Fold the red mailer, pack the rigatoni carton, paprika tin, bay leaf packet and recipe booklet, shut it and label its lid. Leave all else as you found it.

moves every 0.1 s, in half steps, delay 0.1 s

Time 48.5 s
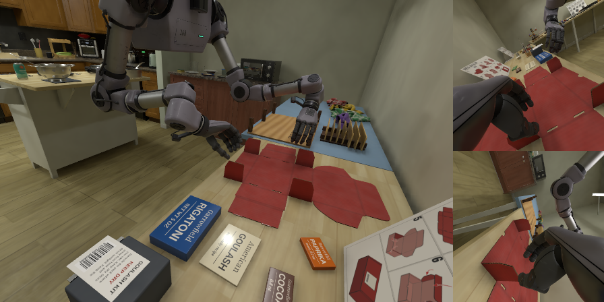C526 R508580410563577489536483592030t515525624i522569626m505570625r487570622l467571609e401544431 L580579450482598490535516592030t515476625i522431626m505430626r487430622l467429609e524540497

R500520498 L558512470514504503500
R500512500 L534506480508502501500
L513504491
L502502498502500500500
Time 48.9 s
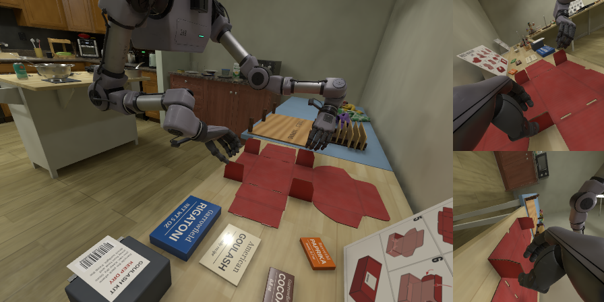C526 R508584410564576487536485592030t515525624i522569626m505570625r487570622l467571609e400543431 L592581445478598501537508592030t515476625i522431626m505430626r487430622l467429609e540524488

hold
hold
R514518497 L496522500
R529534494t500501500i500497500m500499500r500498500l500498500 L492544499t500496500i500502500m500502500r500502500l500502500
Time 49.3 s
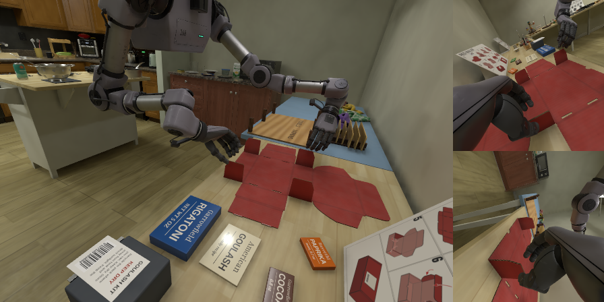C526 R508584410564576487536484592030t515525624i522569626m505570625r487570622l467571609e400543431 L593581444478597501537507593030t515476625i522431626m505430626r487430622l467429609e540523487

R534540495500502500500t500504500i499494500m500496500r500495500l501495500 L490552499t500493500i499506500m500506500r500505500l501505500
R530534498m500496500r500495500 L492542497500500498500r500505500
R520522505t500504500i499494499m500496500r500495500l501495500 L492526495t500494500i499506500m500506500r500505500l501505500
R511508511t500503500i499494499m500496500r500495500l501495500 L495510492t500494500i499506500m500506500r500505500l501505500
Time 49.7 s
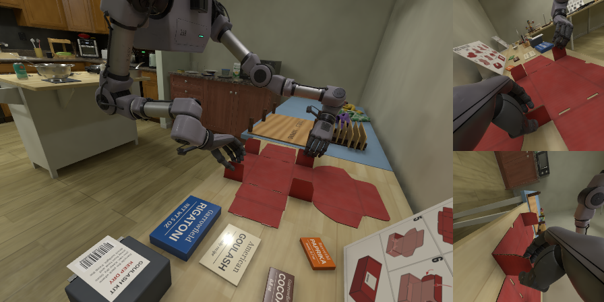C526 R514591409564576487537484592023t515528624i522564626m505566625r488565622l468567609e407546431 L591590444478597502537507593020t515470625i522436626m505435626r488434622l468433609e541522487

R505500510t500503500i500495500m500496500r500495500l501495500 Lt500494500i499506500m500506500r500505500l501505500
Rt500503500i500497500m500495500r500494500l501495500 Lt500494500i499506500m500506500r500505500l501505500
Rt500504500i500496500m500495500r500494500l501495500 Lt500494499i499506499m500506499r500505500l501505500
Rt500504500i500496500m500495500r501494500l501495500 Lt500493499i499507499m500506499r500505500l501505500
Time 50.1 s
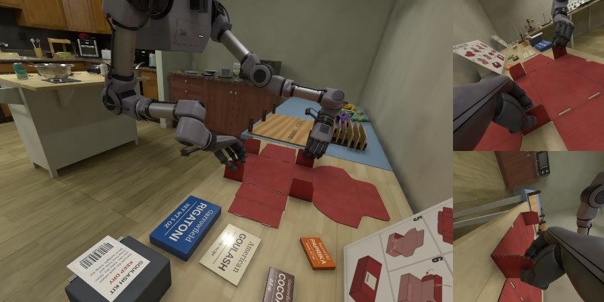C526 R515592411564576487537484591014t515531624i521558625m505561625r488559622l469561609e409546434 L590591443478598502537507593006t515464625i521443626m505442626r488440622l469439609e540522486

Rt500504500i500496500m500495500r501494500l501495500 Lt501497499i500502499m500501499r501506500l501506500
R500500498502500502500t500504500i500495500m500495500l501495500 L500500500498500498500t502486495i500506497m500502498r501508500l501507500
R506496496505498512500t500499500m500495500r500499499 L494498502495500490500t503475489i499512495m500505497
R513492493509496521500t501502500i500499500m500500499r500498499l501497500 L486494505491500479500t504469485i499516493m500508497r500506497
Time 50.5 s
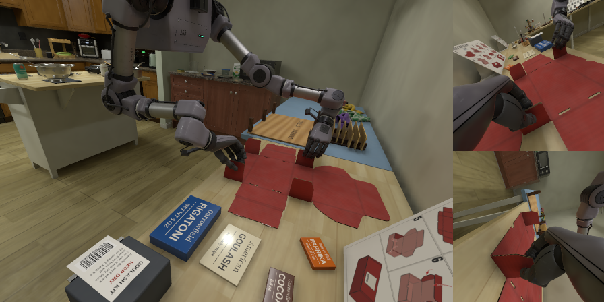C526 R515592411564576487537484591005t515534625i521553625m505555625r489553623l470554609e409547433 L590591443479598501537507593000t515460625i521446625m505446625r489446623l471447610e540523486

R519490491512496527500t502514496i500496498m500499499r500497499l501497500 L477492508488500473500r501508496
R523492490514494533500t503526490i499490495m500496497r500496498 L473492510484500469500m500507496
R527490488515494537500t504532485i499487493m500494497r500494498 L471494510483500465500r501507497
R529492488515494539500t504529486 L471494510483502463500
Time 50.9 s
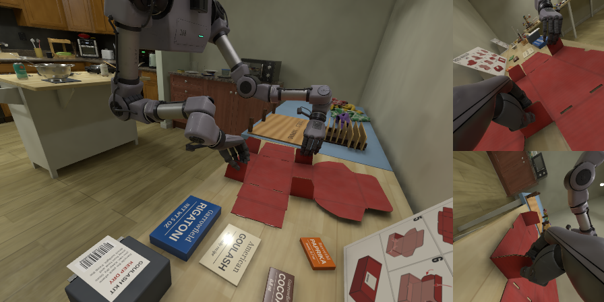C526 R518591409550587495537484592000t515536624i521549624m505552624r489554622l471550610e419551429 L587590444497600494539507592000t514458624i521446625m505446625r489447623l471449609e526537491

R529494488515494539500t504529486i499488494m500494497r500494497l500499500 L469496510483502463500t505472486
R531496488515494539500t504528487r501492497 L469498512483502463500
R527498490515494535500r501492497 L471500510485500465500
R523502492512494529500t505528487r501493497 L475502506486500471500
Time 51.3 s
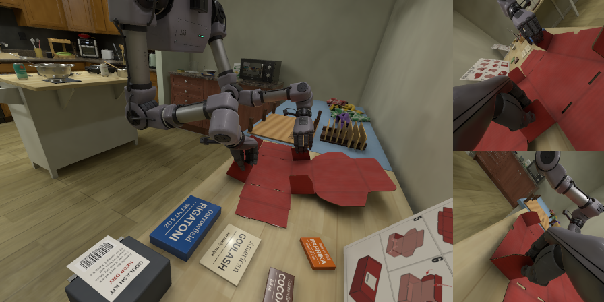C526 R523590407522597507536485592000t514537624i521549624m505552624r489554622l471549610e439554418 L582589447525595481541507591000t515458624i521445625m505446625r489447623l471449609e504549498

R519504491510494523500 L480504503488502477500
R516506495509494521500 L484504503489502481500
R516508495509492521500 L482504505489502479500
R521512493508492525500 L475506506486502473500
